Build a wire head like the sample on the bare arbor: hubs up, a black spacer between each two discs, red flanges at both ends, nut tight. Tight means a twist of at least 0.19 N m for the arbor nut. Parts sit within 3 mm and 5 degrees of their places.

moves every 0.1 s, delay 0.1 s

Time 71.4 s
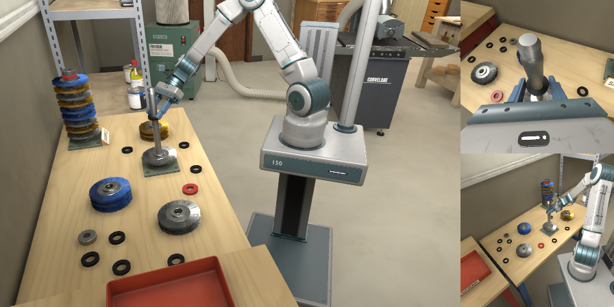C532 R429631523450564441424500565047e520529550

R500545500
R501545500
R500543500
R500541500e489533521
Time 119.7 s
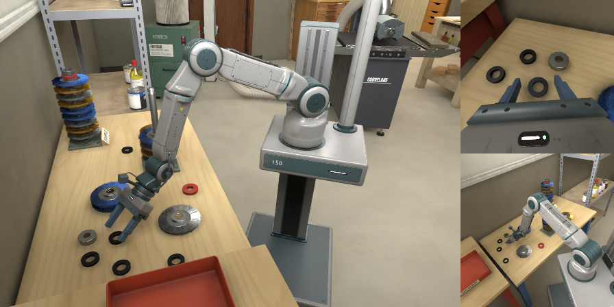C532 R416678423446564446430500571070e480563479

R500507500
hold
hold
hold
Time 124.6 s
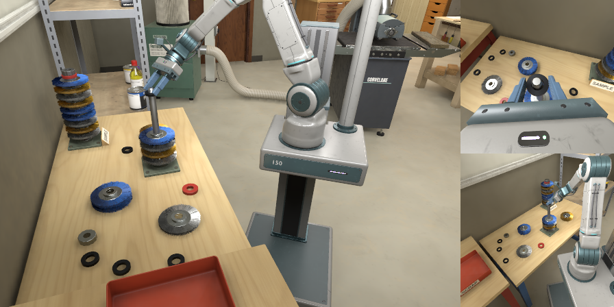C532 R429607523445564447431501572046e527516528

R500537500
R500541500
R500542499
R500541500e483519520
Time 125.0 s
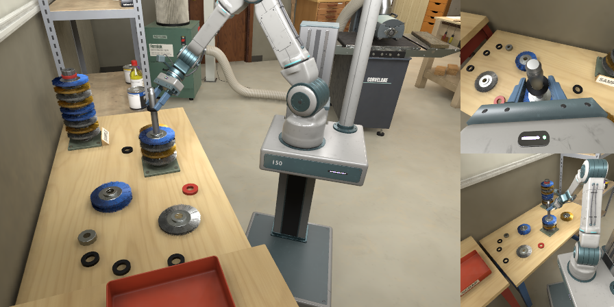C532 R429622523445564447431501572046e520521533

R501539500
R501535500
R500530500
R500523500
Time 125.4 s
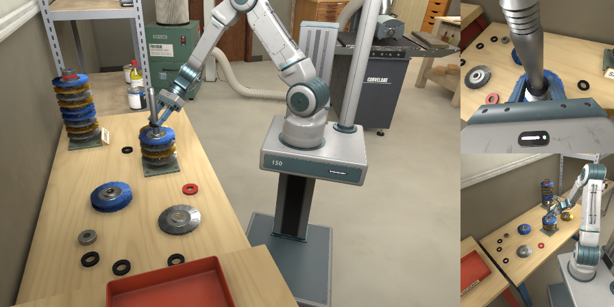C532 R429636523445564447431501572046e513529541

R500516500
R501510500500500500524
hold
hold
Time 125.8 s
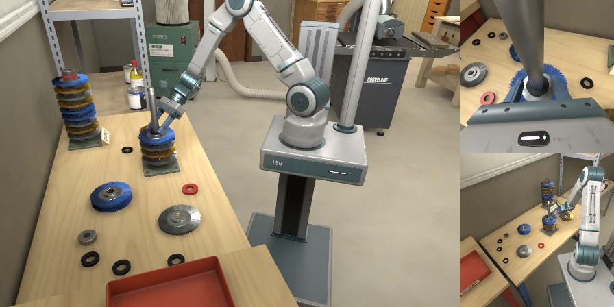C532 R429643523445564447431501572069e510533544

hold
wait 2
R504498504500501500500
R511496509500503500500
R525493511501505500500
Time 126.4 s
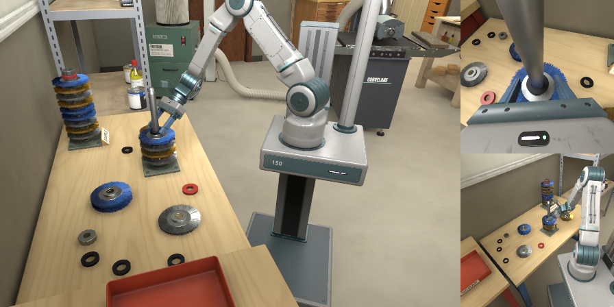C532 R429643523445564447431501572070e510533544

R537490506501506500500
R539489488501506499500
R533491469501505498500
R517495453501503498500e509484478
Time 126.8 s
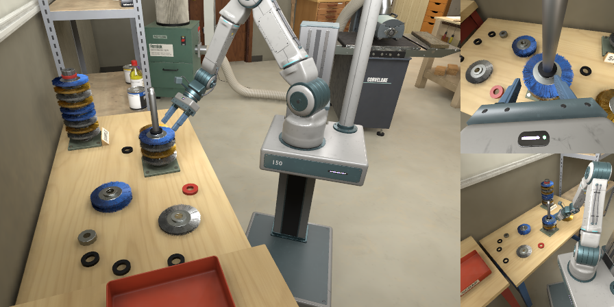C532 R443639523441565453438500578070e519526542

R502500447501502498500e498492479
R487504447e486500480
R478507449501500499500e478506480
R471510454501500499500
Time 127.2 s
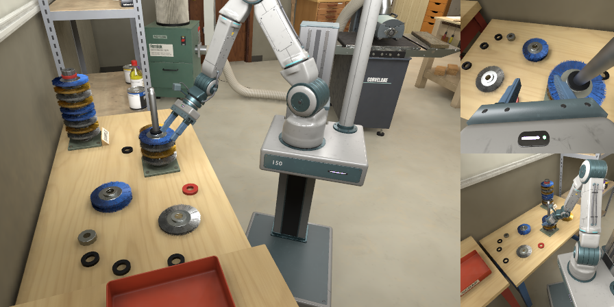C532 R443639503441567455440500580070e519522533

R466513458
R462517464
R459520469500501500500
R457523473500502500500
